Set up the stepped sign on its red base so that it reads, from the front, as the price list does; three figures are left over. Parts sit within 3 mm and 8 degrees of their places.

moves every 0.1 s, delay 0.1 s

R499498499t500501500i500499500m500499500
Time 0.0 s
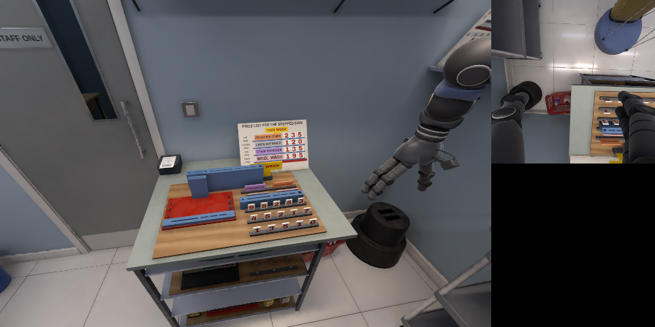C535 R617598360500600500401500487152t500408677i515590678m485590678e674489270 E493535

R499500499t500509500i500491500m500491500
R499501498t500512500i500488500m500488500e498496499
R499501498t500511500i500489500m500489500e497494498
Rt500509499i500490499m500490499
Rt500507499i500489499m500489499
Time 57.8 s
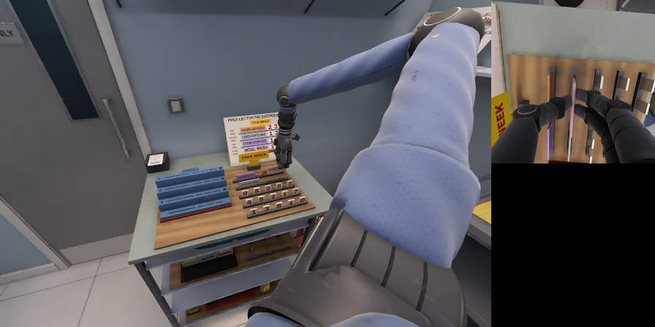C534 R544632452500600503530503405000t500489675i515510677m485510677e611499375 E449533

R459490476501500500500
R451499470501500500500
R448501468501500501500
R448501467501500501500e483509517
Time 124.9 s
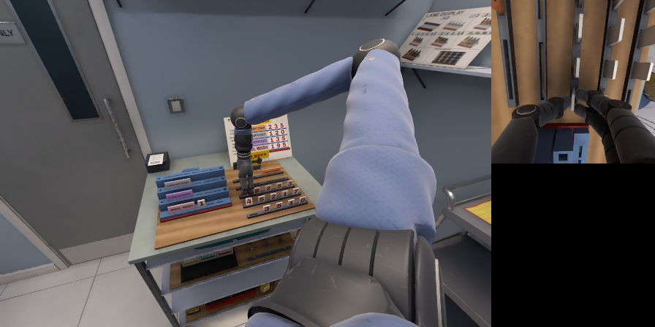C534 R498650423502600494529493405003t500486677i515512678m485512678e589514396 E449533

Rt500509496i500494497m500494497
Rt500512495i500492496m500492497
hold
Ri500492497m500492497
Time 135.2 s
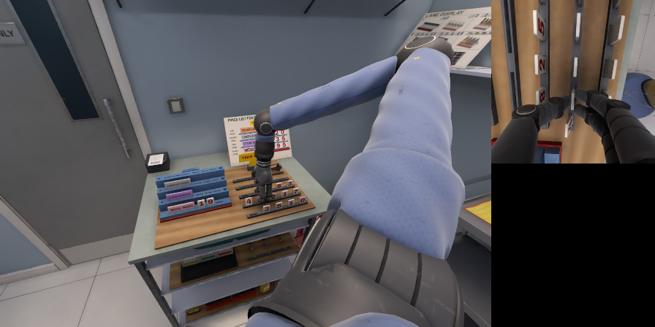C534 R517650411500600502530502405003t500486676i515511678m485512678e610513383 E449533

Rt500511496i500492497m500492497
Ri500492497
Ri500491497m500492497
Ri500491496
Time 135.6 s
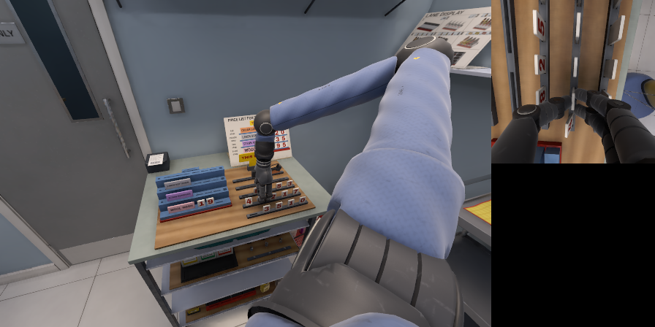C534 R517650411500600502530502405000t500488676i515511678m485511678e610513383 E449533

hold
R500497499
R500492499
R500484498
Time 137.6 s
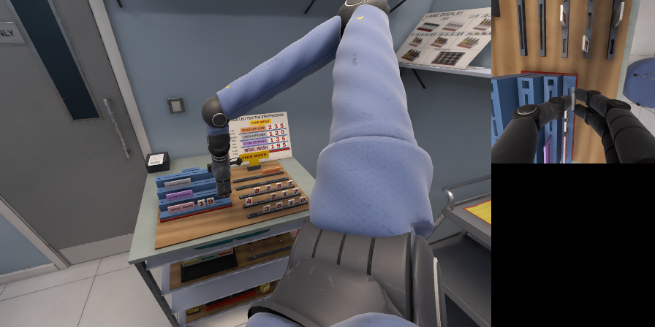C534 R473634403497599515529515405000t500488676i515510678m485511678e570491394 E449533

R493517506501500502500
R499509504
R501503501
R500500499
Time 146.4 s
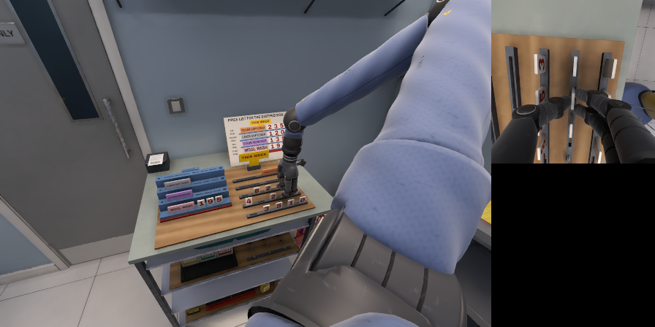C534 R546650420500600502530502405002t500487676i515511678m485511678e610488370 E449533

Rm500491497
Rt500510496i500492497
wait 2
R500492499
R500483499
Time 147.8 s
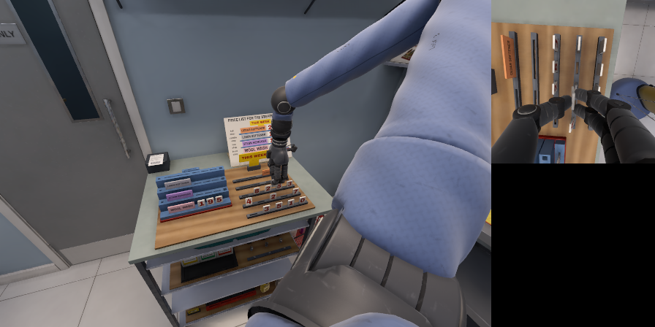C534 R529629417500600504530504405000t500488676i515511678m485510678e604478366 E449533

R442493488502500501500e468505526
R442492488502500501500e465502524
R442492489502500502500e461500522
R442493489502500502500e457497519
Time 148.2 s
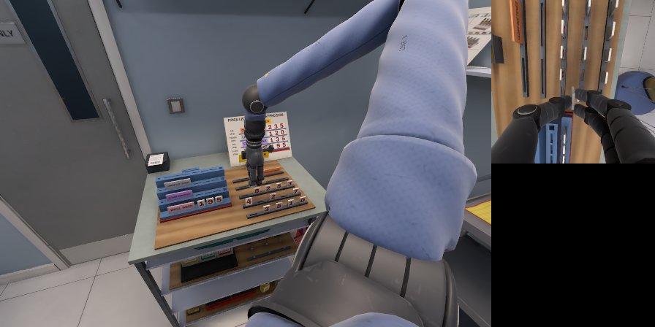C534 R504627413500600507530507405000t500488676i515511678m485510678e590479377 E449533

R442493489502500502500e454494516
R442493489502500502500e451493513
R443492490502500502500e450492510
R443492490502500502500e451495509
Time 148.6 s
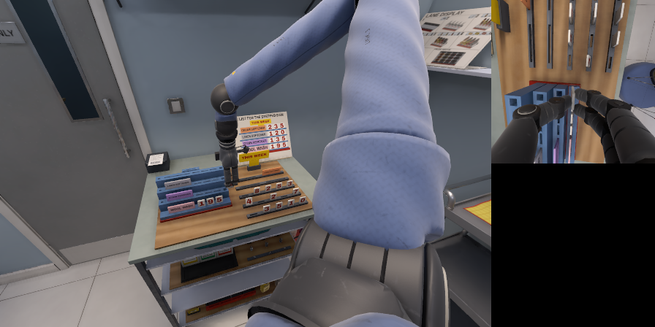C534 R479625409499599510530510405000t500488676i515511678m485510678e567474383 E449533

R445494491502499502500e460508515
R449498493e465515517
R461509500501500502500e475525521
R475518505e482528521
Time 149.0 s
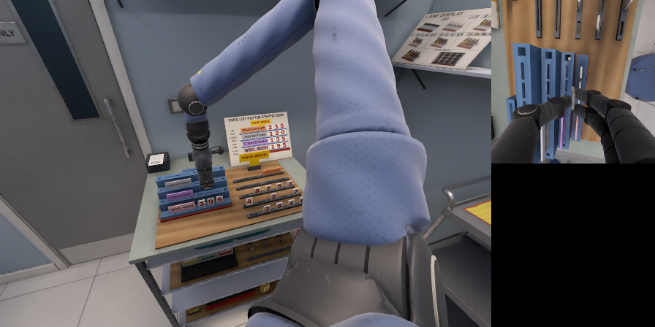C534 R455623405498599513530513405000t500488676i515511678m485510678e547475388 E449533

R488519507e490523516
R496514505
R499507502
R500502499
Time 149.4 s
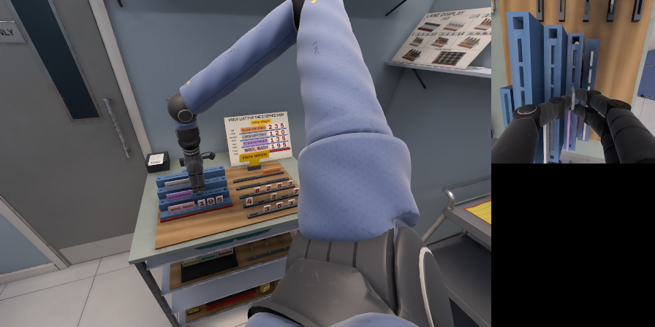C534 R448631408497599513530513405000t500488676i515511678m485510678e540482394 E449533

hold
hold
R500499499
hold
hold
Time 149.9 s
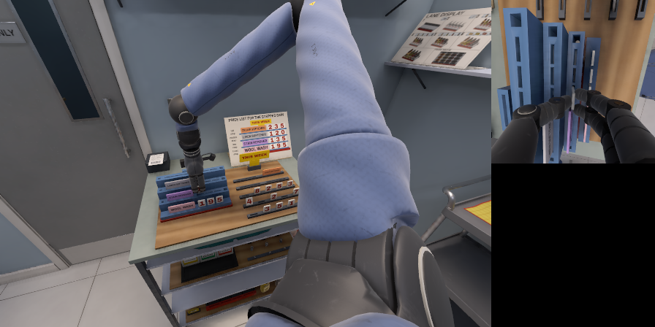C534 R448632408496599513530514405000t500488676i515511678m485510678e540483395 E449533

hold
R500499498
R500500499
R500501499500499500500
R500502498
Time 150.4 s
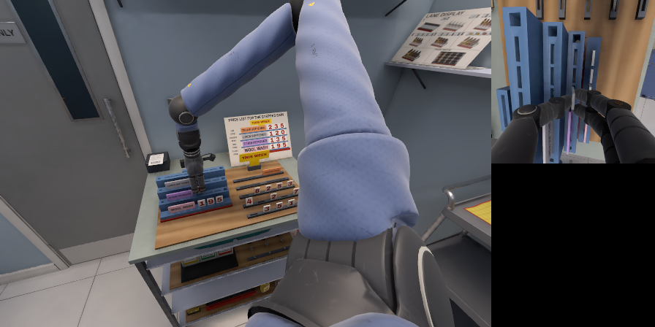C534 R448633408496599513530514406000t500488676i515511678m485510678e540483395 E449533

R500503498
R500503499
R500502499
R500502499
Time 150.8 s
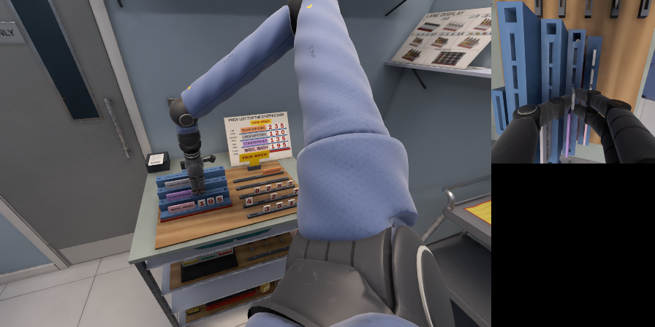C534 R448635408496599513530513406000t500488676i515511678m485510678e539484395 E449533

R500502499m500491495
R500502499
hold
hold
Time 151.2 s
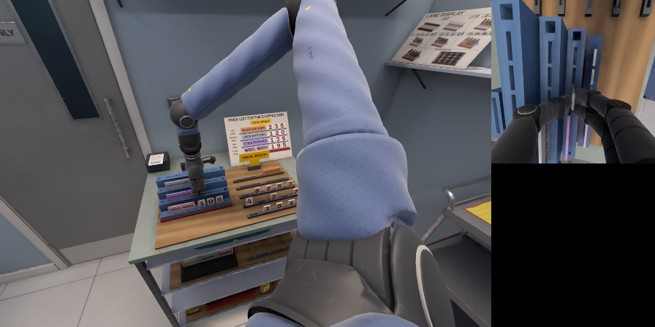C534 R448636408496599513530514406000t500488676i515511678m485510677e539485396 E449533

hold
R500499497t500505498i500496499m500495499
R501499497t500499500i500499500m500499500
Rt500498500i500501500m500502500
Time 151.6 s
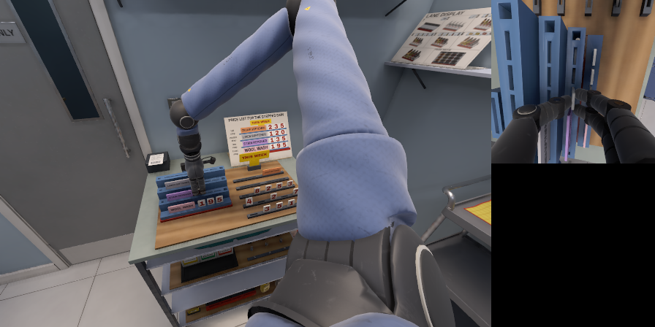C534 R448636408496599513530514406001t500488676i515511678m485511678e539485396 E449533

Rt500497500i500503500m500503500
Rt500497500i500504500m500504500
Rm500503500
hold
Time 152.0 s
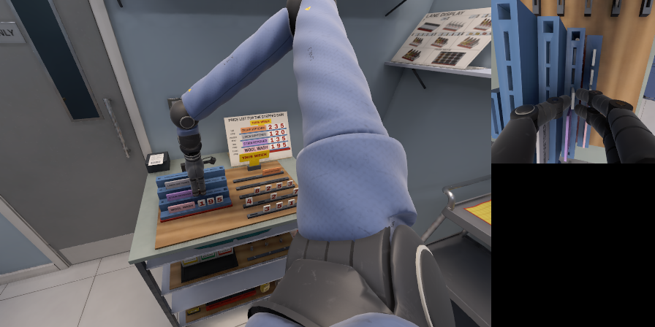C534 R448636408496599513530514406007t500485676i515514678m485514678e539485396 E449533

Rt500498500
hold
R500498498501500500500t500498500
R500495498505500502500
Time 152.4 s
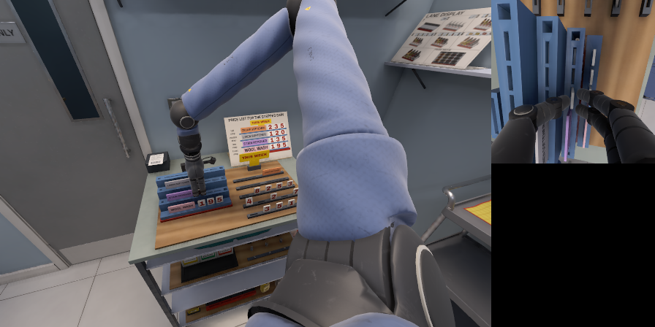C534 R448636408496599513530514406009t500484676i515515678m485515678e539485396 E449533

R500492498510500503500
R500492499512500504500
R499493500511500503500
R499496502508500502500i500501500e501505503
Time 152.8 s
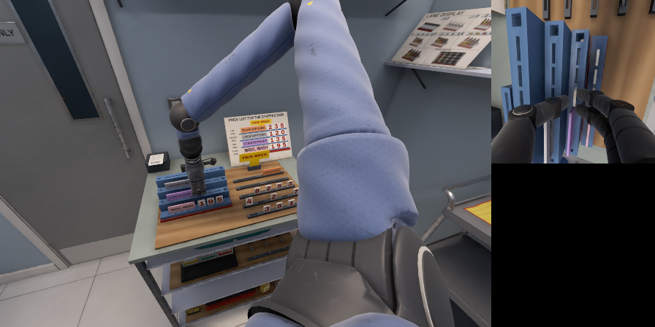C534 R448634408492596526530528409011t500482676i515515678m485515678e539483395 E449533

R498498503506500502500m500501500e506512507
R499499502e508514508
R500497501e508512507
R501492497e508506503
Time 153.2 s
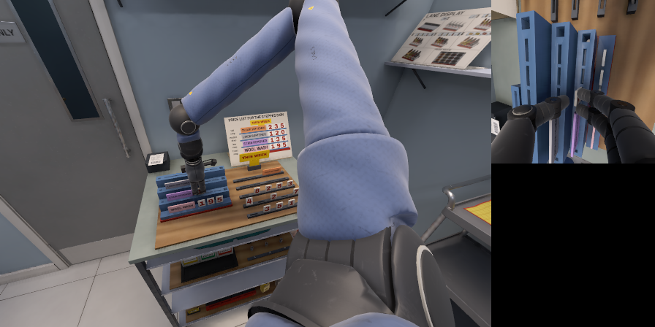C534 R447633410490594533529535411012t500482676i515516678m485516678e540485396 E449533

R504487493t500499500i500501499m500502500e510500499
R513484489499500499500
R525484488497501499500i500501500m500501500
R540492489495501499500
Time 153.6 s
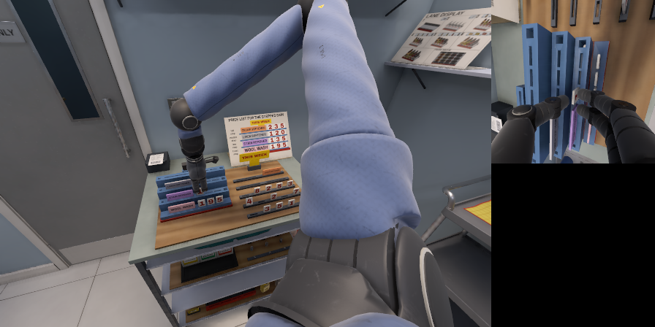C534 R451628407490594532529533410013t500481676i515517678m485517678e545485395 E449533

R551502491494500498500
R556507491493500497500
R555507491493500497500
R549506492494501497500
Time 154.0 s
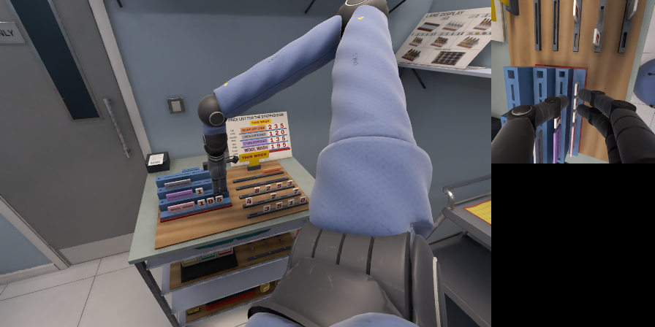C534 R473629404492597523529524408014t500481676i515517678m485518678e569491394 E449533

R543505492495501497500e550533495
R539504493495500497500
R535504494495500497500
R530504495496500497500
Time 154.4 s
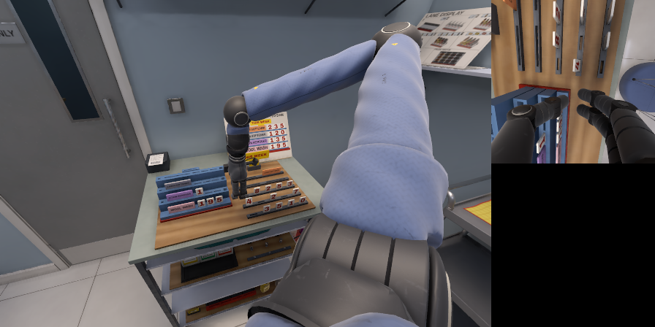C534 R491632401494599515530516406014t500481676i515517678m485518678e593506391 E449533

R528503495497500497500e523507489
R530503495497501497500e516485483
R535503493496501497500e510461475
R540504493495500498500e513459470
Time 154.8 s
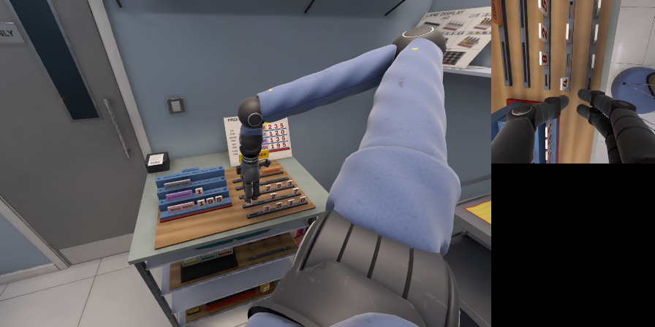C534 R504634399498599510530510405014t500481676i515517678m485518678e604508385 E449533

R541507494495500498500
R537514495496500499500
R526518497497500499500
R512516498
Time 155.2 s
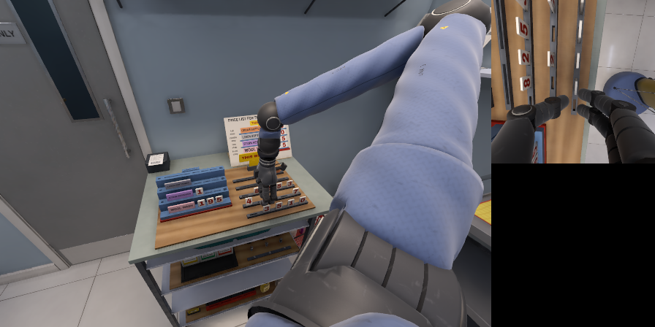C534 R520640397499600503530503405014t500481676i515517678m485518678e610497375 E449533

R503511498
R500505498
hold
R500499498
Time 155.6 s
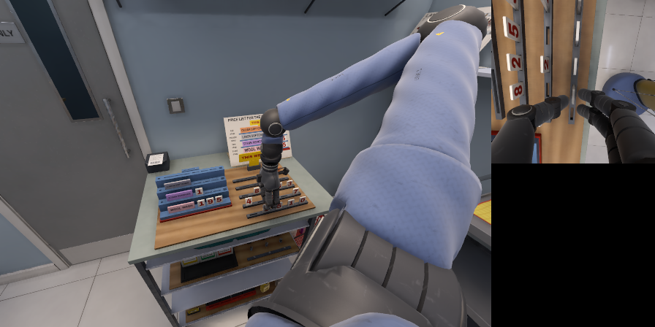C534 R522644397500600502530502405014t500481676i515517678m485518678e611500376 E449533

hold
hold
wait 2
R500502499
R501507499499501500500
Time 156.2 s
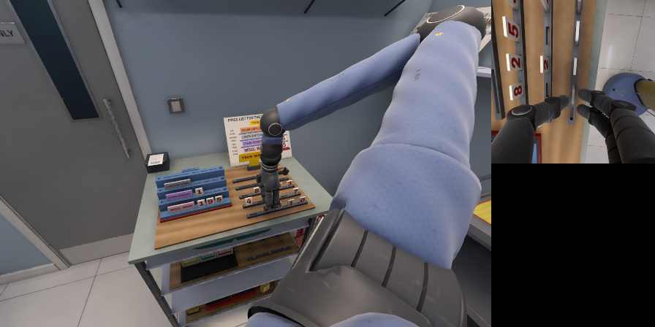C534 R522644397500600502530502405014t500481676i515517678m485518678e611500376 E449533

R501510499
R500510499500500500500t500502501i500498500m500498500
R500506499t500502499i500497499m500498499
R500502499t500502500i500498500m500498500
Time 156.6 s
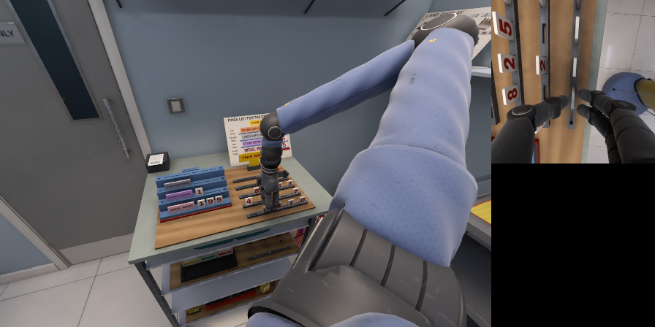C534 R522649397500600501529501404013t500481676i515517678m485517678e611503378 E449533

Rt500503499i500497499m500497499
Rt500499500i500501500m500501500
R500499499t500502499i500497499m500498499
Rt500502501i500498501m500498501
Rt500503501i500496501m500497501
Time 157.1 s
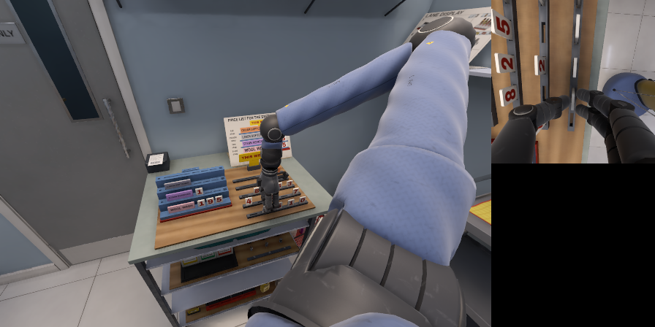C534 R522650397500600502530502404009t500484676i515515678m485515677e611504378 E449533

Rt500503501i500496501m500497501
Rt500504500i500495500m500495500
Rt500501500i500498500m500495500
Rt500502499i500497499m500498499
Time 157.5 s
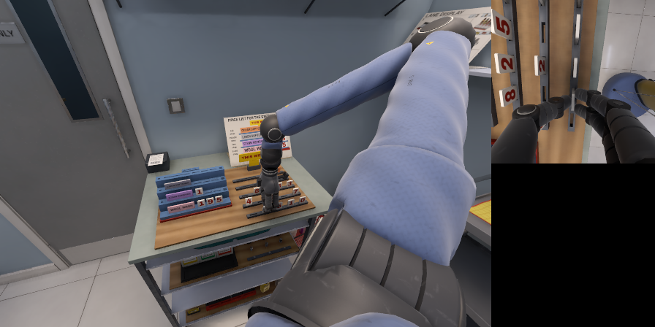C534 R522650397500600502530501404003t500486677i515511679m485512678e611504378 E449533

Rt500507497i500494497m500496498
Rt500512495i500491496m500493497
Rt500512494m500492496
Rt500512495i500490496m500491496
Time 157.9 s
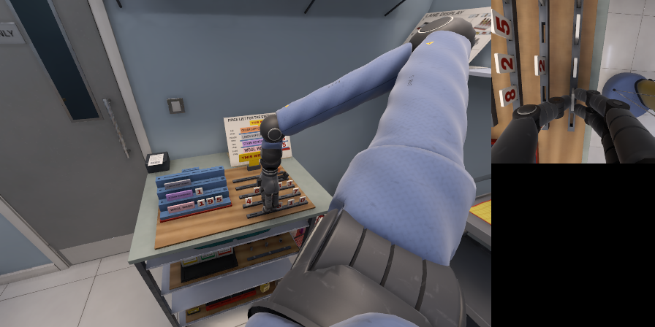C534 R522650397500600502530501404001t500487677i515510678m485511678e611504378 E449533

hold
hold
R499492498
R499484498
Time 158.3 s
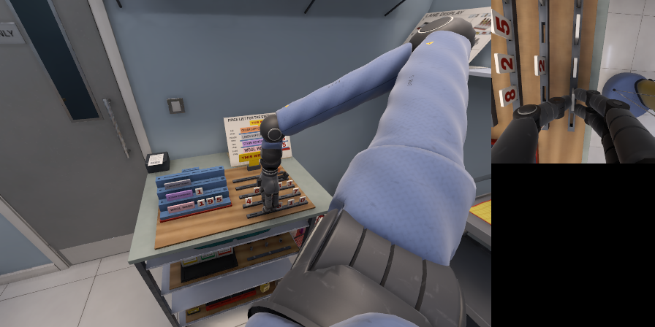C534 R522650397500600502529501404000t500488676i515510678m485511678e611504378 E449533

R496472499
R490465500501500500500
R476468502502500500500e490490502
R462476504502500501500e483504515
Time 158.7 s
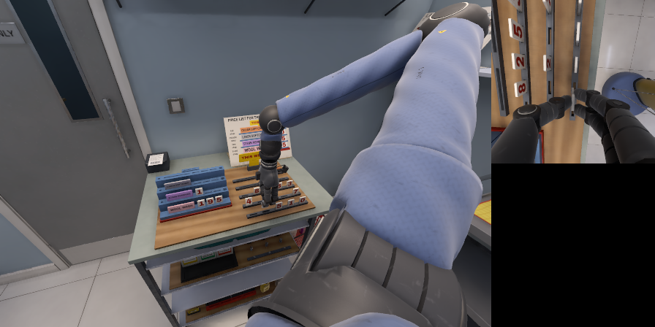C534 R520639397500600503529502404000t500488676i515510678m485511678e611498375 E449533

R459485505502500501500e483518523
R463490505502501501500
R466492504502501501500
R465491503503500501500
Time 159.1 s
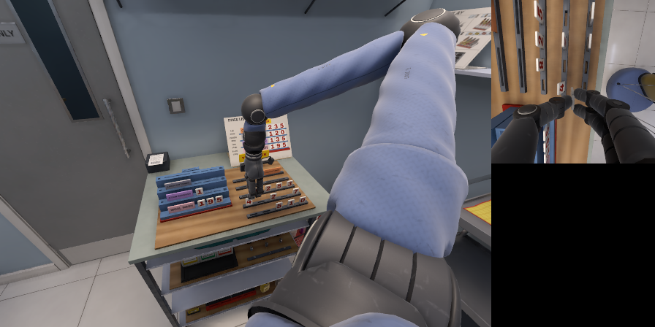C534 R504632400499600506529506404000t500488676i515510678m485511678e602501383 E449533

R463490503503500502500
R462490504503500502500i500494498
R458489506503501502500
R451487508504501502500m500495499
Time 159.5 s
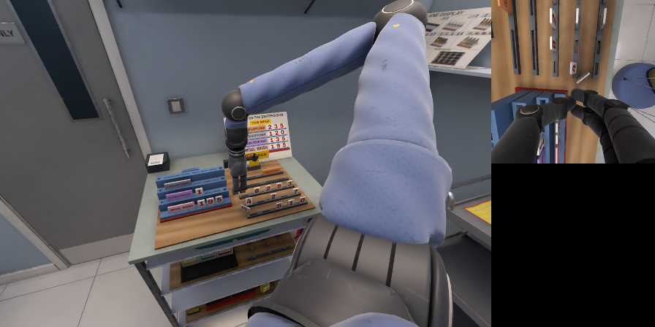C534 R488629402498600510528510405000t500494674i515505677m485506676e587494389 E449533

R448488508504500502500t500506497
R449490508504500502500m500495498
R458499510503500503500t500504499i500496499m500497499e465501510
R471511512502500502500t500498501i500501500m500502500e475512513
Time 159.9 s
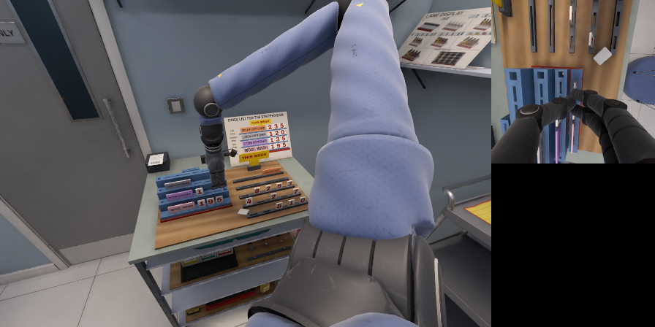C534 R467625405497599515528515405000t500494674i515505677m485505676e563484391 E449533

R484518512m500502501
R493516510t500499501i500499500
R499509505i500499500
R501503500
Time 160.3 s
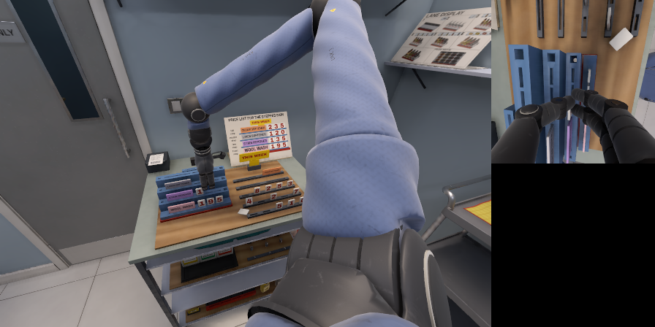C534 R458631410496599516527517405000t500492675i515506677m485507677e553487395 E449533

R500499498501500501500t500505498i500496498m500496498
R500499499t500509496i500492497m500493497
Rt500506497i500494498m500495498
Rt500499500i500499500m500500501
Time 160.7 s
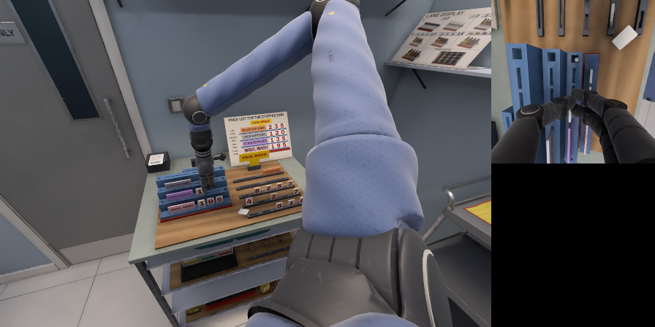C534 R458632411495598517527518405000t500493675i515505677m485506677e553488396 E449533

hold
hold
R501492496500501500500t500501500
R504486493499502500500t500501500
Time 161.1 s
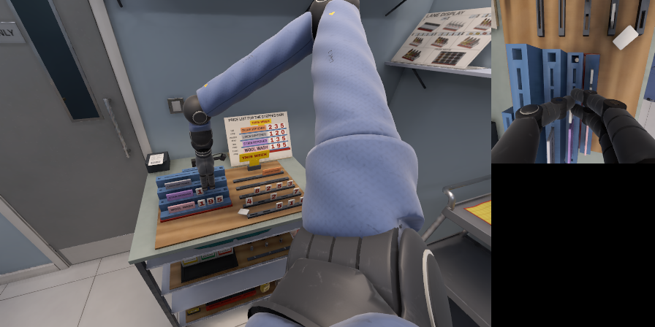C534 R458632411495598517527518405000t500492675i515505677m485506678e553488396 E449533

R510485490498508500500t500495501i500506501m500506501
R517489489496516499500t500484501i500516501m500516501
R524497489493525499500t500481501i500523501m500523501
R530505490490532499500t500481500i500521500m500519500
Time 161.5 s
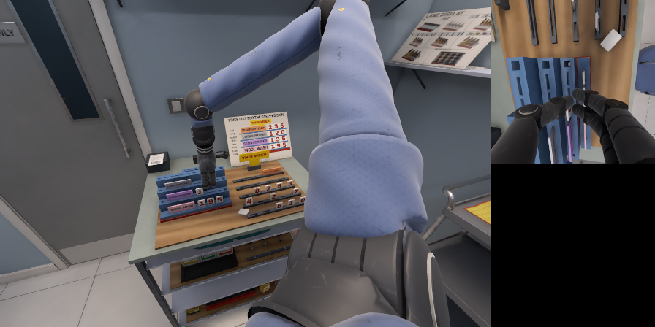C534 R462628408497599514515515402001t500487676i515510678m485511678e558487394 E449533

R536510491488537501500
R538512491488540503500t500494500
R533511492490534503500
R525508493493526503500e544541499
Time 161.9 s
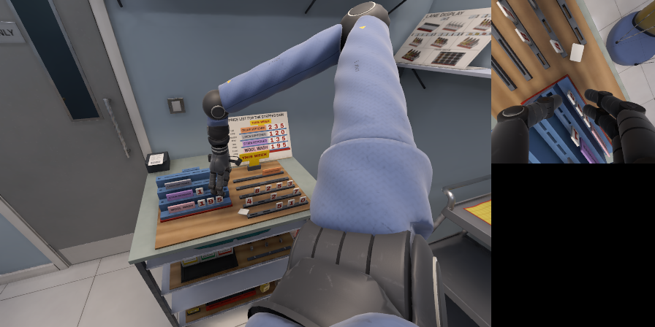C534 R477632404498600499462498407039t500469676i515530678m485530678e577498395 E449533

R519506494495521502500e541541498
R518505494495520502500e541544496
R516505494496517502500
R511503496498511502500
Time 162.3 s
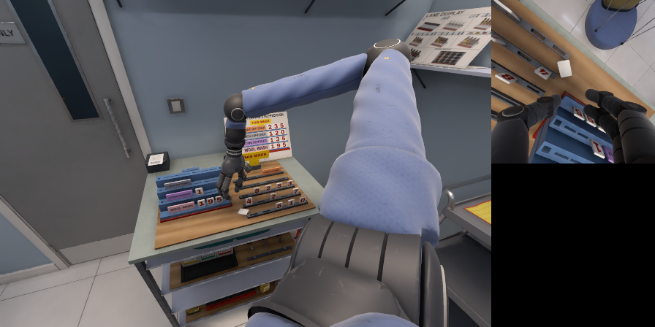C534 R486635402491599491433487427040t500468677i515531678m485530678e596517394 E449533

R505501498499505501500
R502500498500503500500
R502500497500502500500
R502500497500502500500
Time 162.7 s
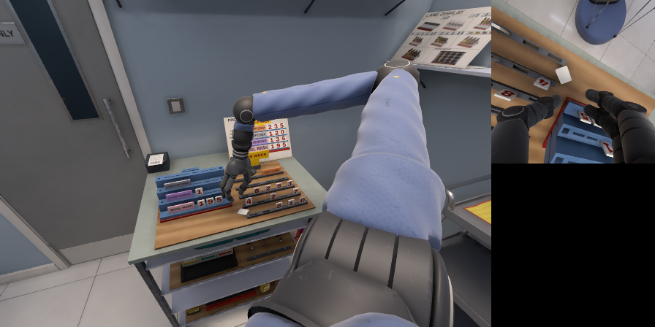C534 R489637401487599490425484436040t500468677i515531678m485530678e603526392 E449533

R503499498499503500500
R503499499499503500500e508522500
R503500498500503501500e510529499
R502500498500503501500e511525498
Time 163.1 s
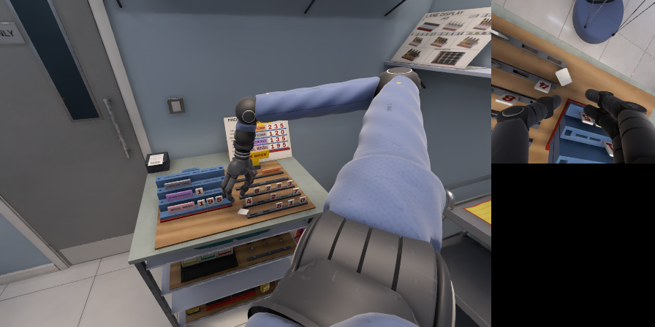C534 R490637401487599490423483439040t500468677i515531678m485530678e606532392 E449533

R502499498500503501500e507523498
R503500498500503500500e508520498
R504499498500503500500e508517497
R504500498500503500500e508517497
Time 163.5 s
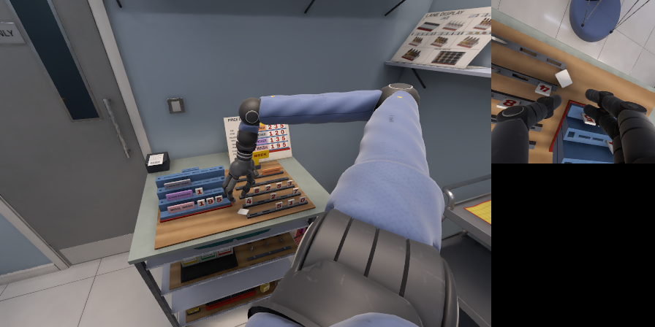C534 R491637401484598490420482443040t500468677i515531678m485530678e610541391 E449533

R502500498500503500500e507517498
R500500498499502500500e503517500
R500500497499502500500e504509499
R500500498500502501500e505493496
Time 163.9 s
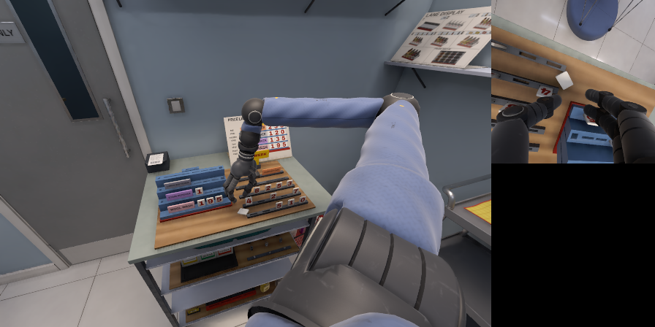C534 R493638400483598490418481446040t500468677i515531678m485530678e612548390 E449533

R501500498500503501500e506481494
R503499498500503500500e503474495
R503499498500503500500e505472494
R503499498499503501500
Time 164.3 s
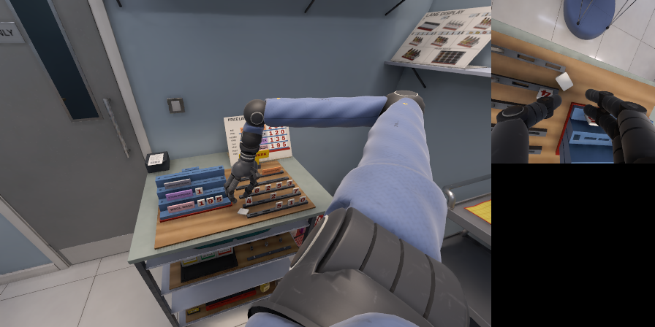C534 R493639400482598490416480449040t500468677i515531678m485530678e614544388 E449533

R503500498499503501500
R502499498500503501500
R502499498500502501500
R503499497499502501500
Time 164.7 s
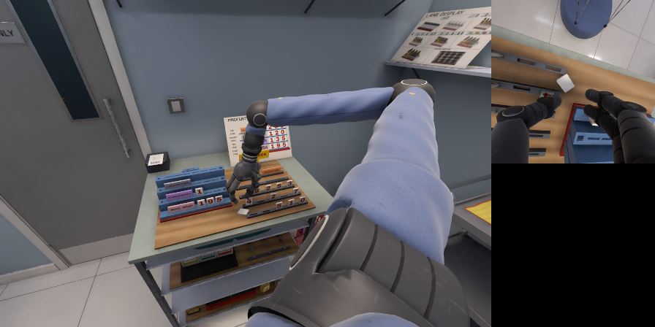C534 R495639400481598490414479453040t500468677i515531678m485530678e615536386 E449533

R504500497499504501500
R509508496499510503500
R515515495499515504500
R513516496499512504500
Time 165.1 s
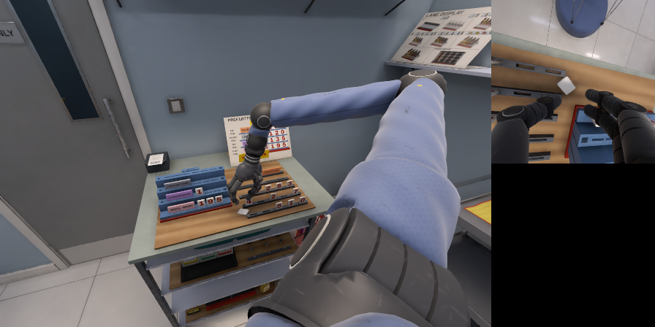C534 R497641399478597491411476461040t500468677i515531678m485530678e617528383 E449533

R506515497499506503500
R501510499500502501500
R500504499
hold
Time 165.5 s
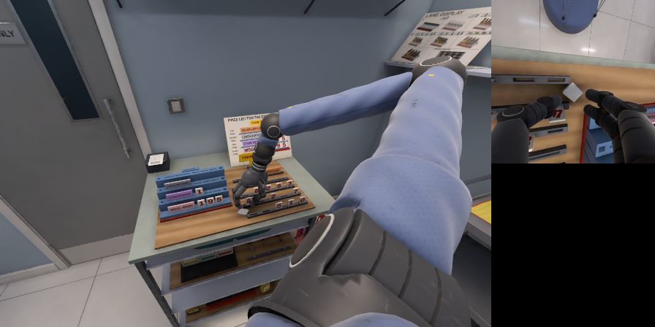C534 R500648399474596492408473471040t500468677i515531678m485530678e620523379 E449533

R500499498
hold
hold
hold
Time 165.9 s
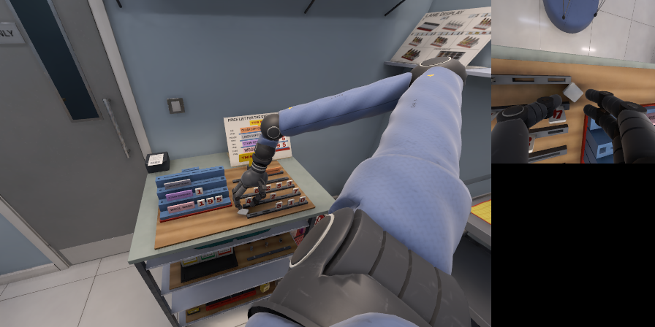C534 R500648398474596492408473471040t500468677i515531678m485530678e620523379 E449533

hold
R500503499
R501508499
R501512499
R500512499
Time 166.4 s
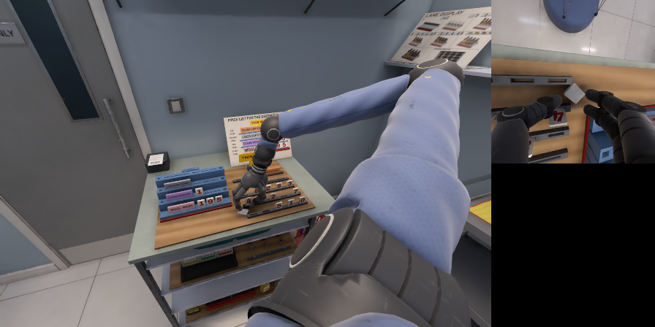C534 R500651399474596492408473471040t500468677i515531678m485530678e619524380 E449533

R496508497
R491503496
R487501495
R486500494
